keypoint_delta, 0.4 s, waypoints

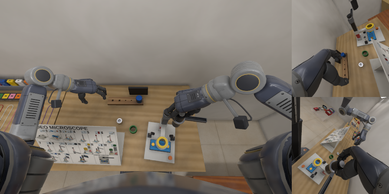R 132 457 181, 0 100 2, -100 0 -4, 28, tips 15 25 124, 24 67 125, 7 68 125, -10 43 56, -22 42 51. L -248 552 303, 0 100 0, -93 0 -36, 72, tips 15 -3 125, 24 -90 126, 6 -90 126, -10 -40 66, -22 -39 59. Base. Head 0 60. Camera 854, 0 87 49, 100 0 0

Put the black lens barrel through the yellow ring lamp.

R455644446483500502514500498t502527491i498487496m499487495r500500500l501499501 L500500500496500499504500502t500500500i500500500m500499500r500500500l500500500 B500500500 E500500
